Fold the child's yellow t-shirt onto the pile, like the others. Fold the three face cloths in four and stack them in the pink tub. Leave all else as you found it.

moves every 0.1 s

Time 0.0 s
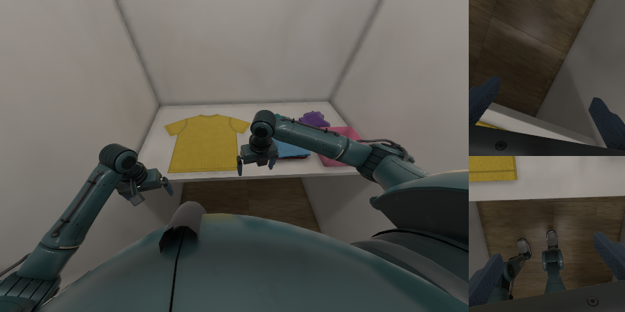C551 R519623333500600500597500526110e589576307 L428631309500600499403500475110e401599244 E486550

hold
B504499498
B513496494
B526492487
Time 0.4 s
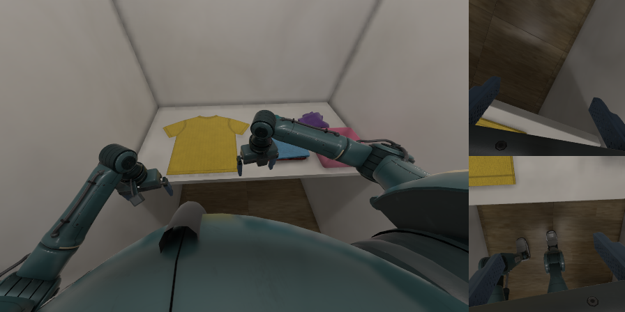C551 R519623333500600500597500526110e588576307 L428631310500600500403500475110e401599243 E486550

B539488481
B549485476
B556483473
B559482471
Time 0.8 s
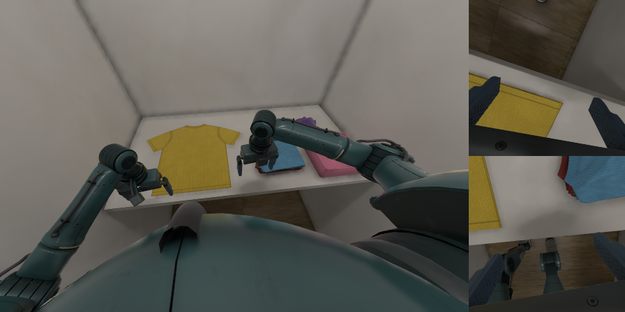C551 R519623333500600500597500526110e588576305 L428631309500600500403500475110e400599239 E486550

B561481470
B558482471
B553483474
B545486478
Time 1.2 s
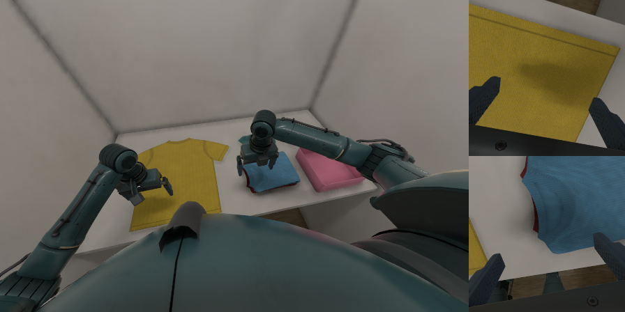C551 R519623333500600500597500526110e588576305 L428631309500600499403500475110e400599240 E486550

B534489483
B521494489
B509498496
hold
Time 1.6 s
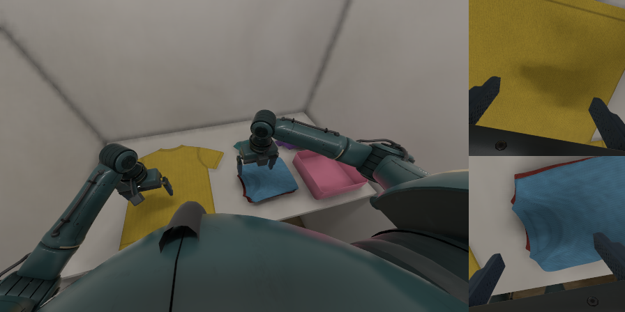C551 R519624333500600500597500526110e589576307 L428631309500600499403500475110e401599244 E486550

hold
hold
hold
hold
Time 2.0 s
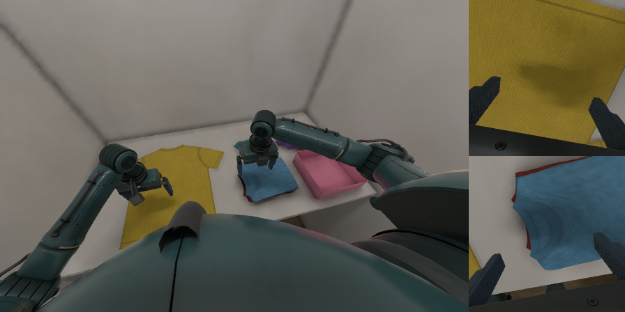C551 R519623333500600500597500526110e589576307 L428631309500600499403500475110e401599244 E486550

hold
R501500504502503500496 L510499499501501500496e498498502
R503500508503506500490 L520498497501503500490e497496505
R505500511504508499500 L528496496502504500500e496493508
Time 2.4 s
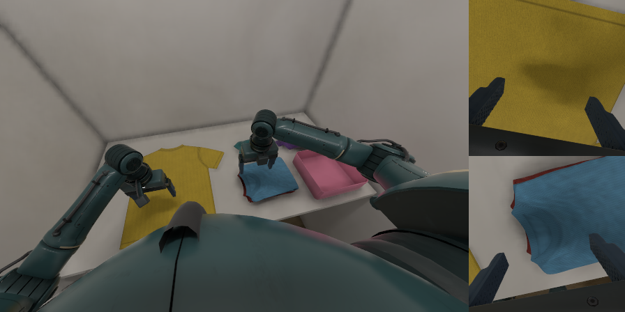C551 R519623335500600503598499520100e589576307 L433631309500600500403500477100e400598245 E486550

R505500512505509499493 L532496496502504500493e496492511
R505499514506510499500 L536496495502504500500e497491515
R506499515506511499492 L538496494503505500493e500491518
R506499516507512499500 L541495494503506500500e502490522
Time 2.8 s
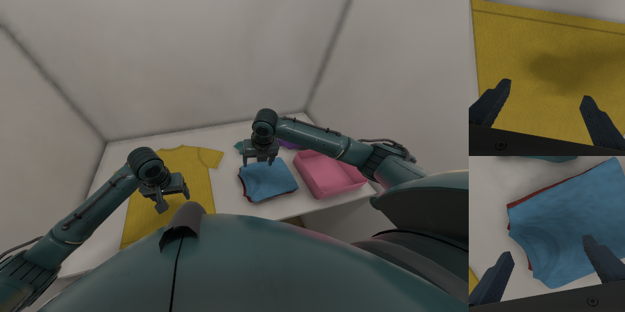C551 R522623341503599511600496505085e589576307 L449629306500600505401500484086e399594251 E486550

R506499516507512499492 L543495494503506500492e506489526
R507499517507512499500 L545495494503506500500e511490528
R507499518507513499492 L546495493502506499492e517494526
R507499518508513499500 L547495493502506499500e522494527
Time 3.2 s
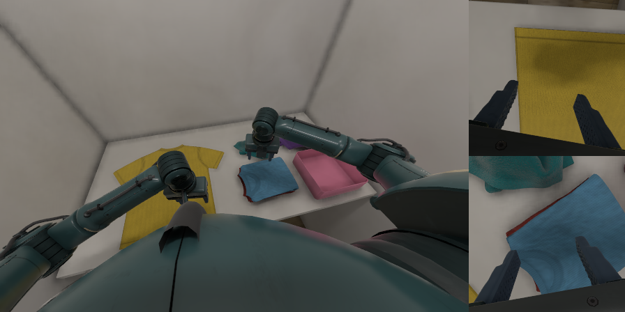C551 R524623349508598521599495485069e589576307 L468627304500600508400501493070e404591262 E486550

R507499518508513499493 L547495494503506500492e526494527
R508499517507513499500 L545495494503506500500e527492526
R507499516507512499493 L544495494503506500493e528492525
R506499515507512499500 L542495494503505500500e531495520
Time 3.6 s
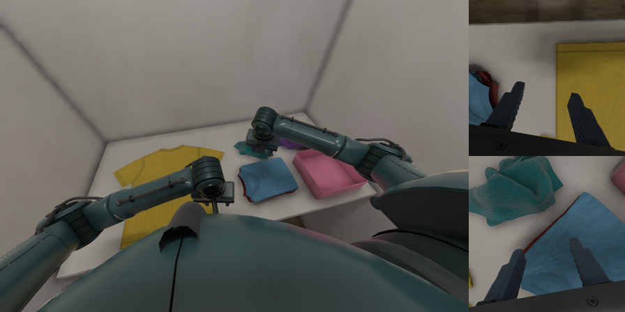C551 R527622356513595529594497467055e588576308 L488625301500599513400500502055e415587274 E486550

R507499515506511499494 L540495494503505500495e532498515
R506499514506510499500 L537496494502505499500e529492517
R506499513506510499496 L534496495502505499496e526490517
R505499511505508499500 L529497496502504500500e524494511
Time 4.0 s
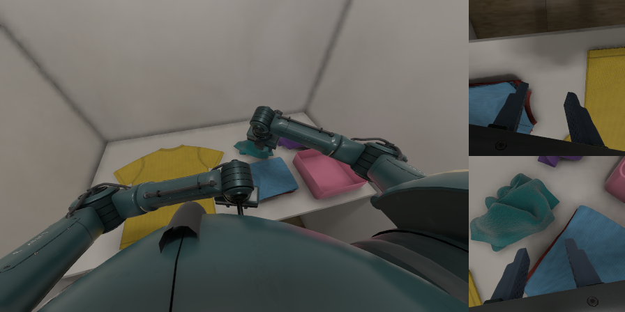C551 R530622361519592534589499454045e586577308 L501623299501599516400500508046e428584281 E486550

R503499509504507499500 L524497496501503500500
R502499505 L514498498
hold
hold
hold
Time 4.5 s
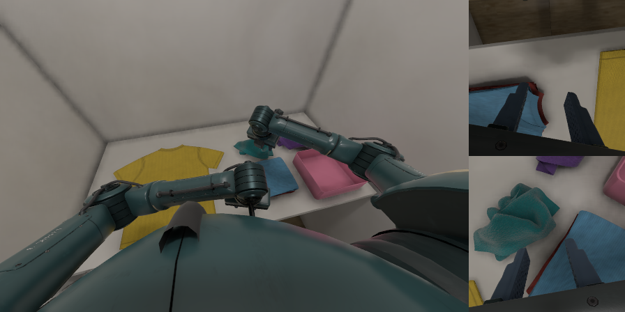C551 R531622363522591536586500448045e585577309 L508622298502599517401500510046e434584282 E486550

B500500504
B501501516
B502502534
B503503550
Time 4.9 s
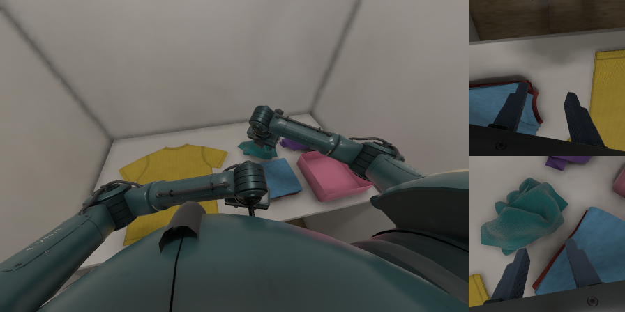C551 R531622364522591536586500448045e585577309 L508622298502599517401500510046e434584282 E486550

B504503561
B505504567
B505504567
B505503562
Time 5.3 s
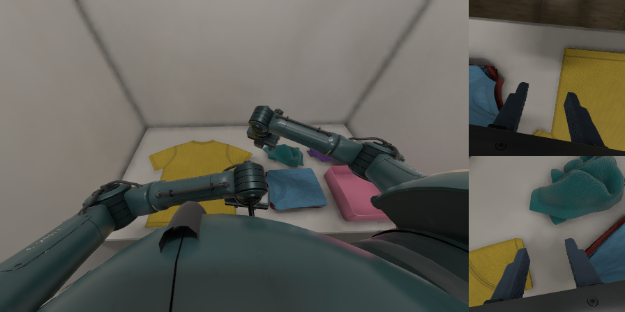C551 R531622363522591536586500448045e585577309 L508622298502599517401500510046e434584282 E486550

B504502551
B503502537
B501501519
L500500500501500500500
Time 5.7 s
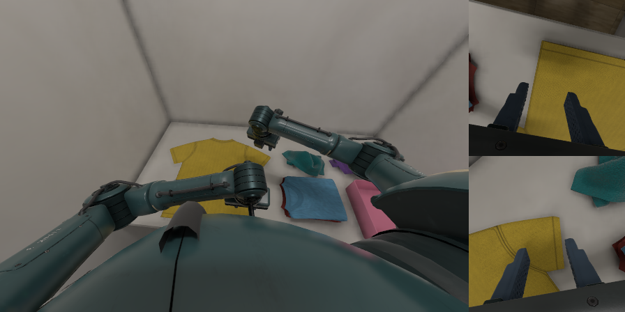C551 R531622363522591536586499448045e585577309 L508622298502599517401500511046e434584282 E486550

hold
hold
hold
hold
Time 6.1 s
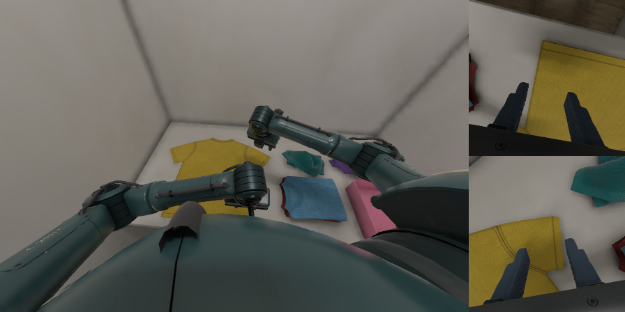C551 R531622363522591536586500448045e585577309 L508622298502598518401500511046e434584282 E486550

R500503500 L500503500
R500510500e500509500 L500510500e500509500
R500518500e500518500 L500518500e500518500
R500524500e500523500 L500524500e500523499
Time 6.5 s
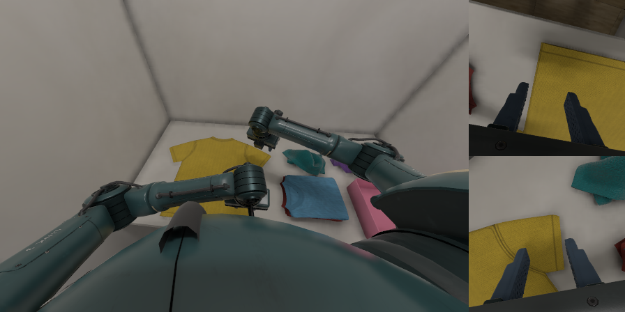C551 R531622363522591536586500448045e585577309 L508623298502598518401500510046e434584282 E486550

R500525500e500523499 L500525500e500523499
R500523500e500522500 L500523500e500522499
R500519500e500520501 L500519500e500520501
R500511500e500515501 L500511500e501515502
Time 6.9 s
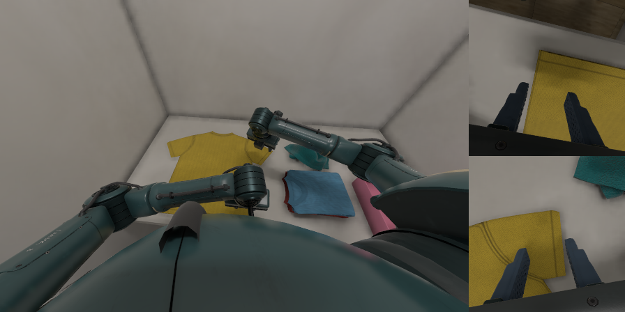C551 R531623363522591536586500448045e585577309 L508624298502598518401500510046e434585282 E486550

hold
hold
hold
hold
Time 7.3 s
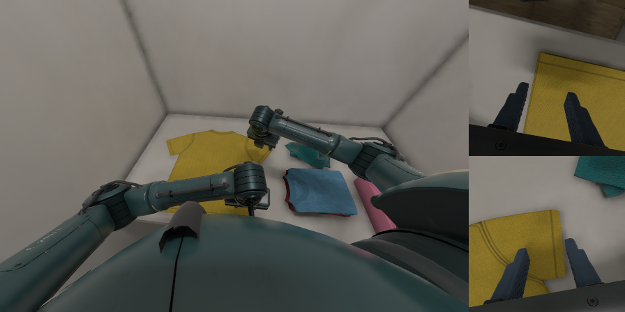C551 R531622363522591536586500448045e585577309 L508622298502598518401500511046e434584282 E486550

hold
R502507505499501501500 L499507498498500500500
R503514510498502501500 L498513497496500500497
R503516511498503502500 L498515497496500501497
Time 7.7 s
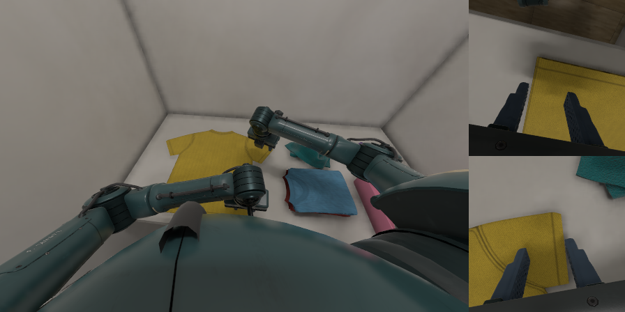C551 R531626366522592534585500447045e584578309 L507626298502599514401500510042e433585281 E486550

R503515509498503502497 L498514497496500501500
R503513508498503502500 L498513497496500500500
R502512507498503502500 L498512497496500500500
R501511504497503502500 L499511497496500501500
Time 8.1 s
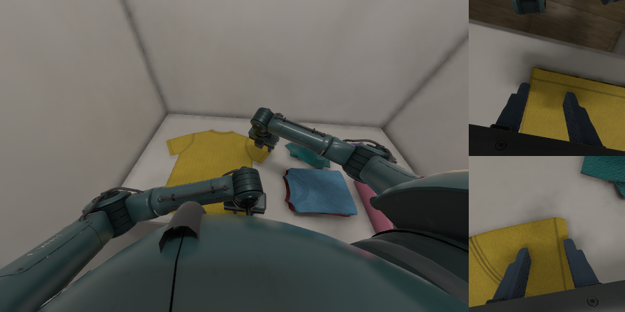C551 R533631369521593530582500443042e582579309 L507631296501600508401500510043e433587280 E486550

R501510502 L500509498496500501500
R500508501499501501500 L500508499
R500507501 L500507500
R500506501 L500506500
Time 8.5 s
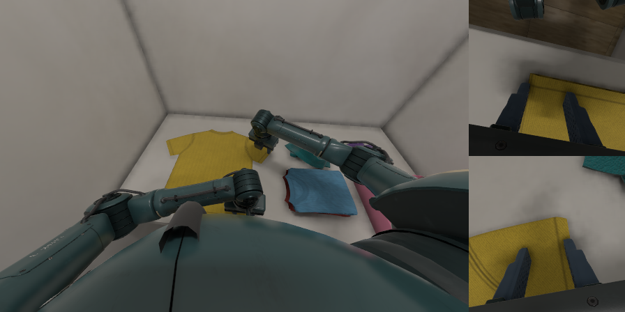C551 R533634370520594528581500442042e581580309 L507635296500600505401500510043e433588279 E486550

R500506500 L500505500
R500504500 L500505500
R500504500 L500504500
L500502501
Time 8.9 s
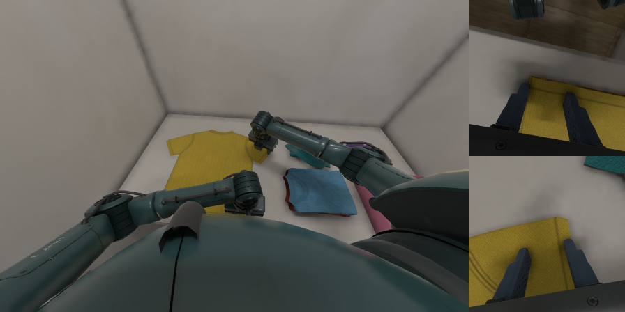C551 R533635370520594528581500442042e581581309 L507636296500600506401500510043e433589279 E486550

hold
hold
L500502500
L500503500
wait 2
R499503500500500500494 L498503501499500500494
R498503501500500500490 L497503501499500500490
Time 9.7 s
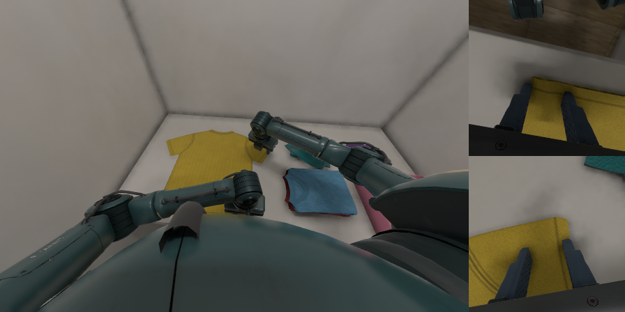C551 R532635370520594528581500442034e580581309 L506636296500600505401499510033e433589279 E486550

R497504502 L497503501
R498503502499500500493 L497503500500500499493
R497503502 L496503501
R497503502500500500495 L496503501500500500494
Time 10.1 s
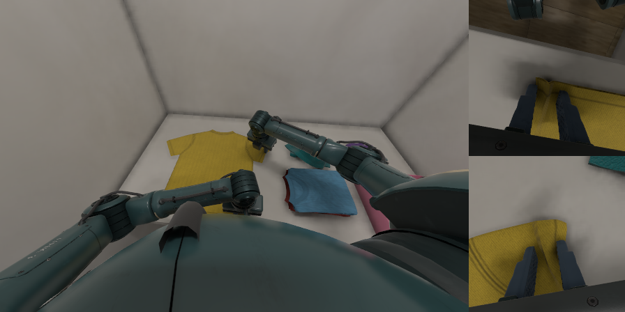C551 R531635371521594528581500441021e579581309 L505636296501600505401500510021e432589278 E486550

R497503502 L496503501
R498503502500500501494 L496503500500500500495
R497503502 L495503501
R497504502499500500493 L496503501500500500493
